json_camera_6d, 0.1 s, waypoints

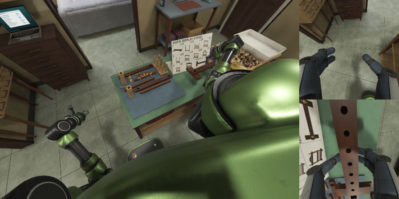R 523 -303 872, 2 52 86, 45 76 -47, 33, tips 0 -25 144, 12 25 146, -12 25 146. L -499 105 687, -58 -6 81, 78 -34 53, 67, tips 0 42 146, 12 -42 147, -12 -42 147. Base. Head -26 61. Camera 781, 0 -48 -88
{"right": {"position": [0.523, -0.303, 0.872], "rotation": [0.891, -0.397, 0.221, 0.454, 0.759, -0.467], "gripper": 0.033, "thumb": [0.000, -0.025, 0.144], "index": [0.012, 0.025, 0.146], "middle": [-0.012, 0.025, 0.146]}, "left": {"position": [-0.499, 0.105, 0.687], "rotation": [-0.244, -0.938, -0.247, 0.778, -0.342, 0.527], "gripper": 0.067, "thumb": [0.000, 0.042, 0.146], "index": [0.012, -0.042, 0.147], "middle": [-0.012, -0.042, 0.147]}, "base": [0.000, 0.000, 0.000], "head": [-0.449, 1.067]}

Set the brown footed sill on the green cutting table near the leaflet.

{"right": {"position": [0.524, -0.281, 0.911], "rotation": [0.891, -0.398, 0.220, 0.454, 0.759, -0.467], "gripper": 0.019, "thumb": [0.000, 0.007, 0.130], "index": [0.012, -0.004, 0.134], "middle": [-0.012, -0.004, 0.134]}, "left": {"position": [-0.499, 0.127, 0.726], "rotation": [-0.245, -0.937, -0.248, 0.778, -0.342, 0.526], "gripper": 0.067, "thumb": [0.000, 0.043, 0.146], "index": [0.012, -0.042, 0.147], "middle": [-0.012, -0.042, 0.147]}, "base": [0.000, 0.000, 0.000], "head": [-0.447, 1.067]}
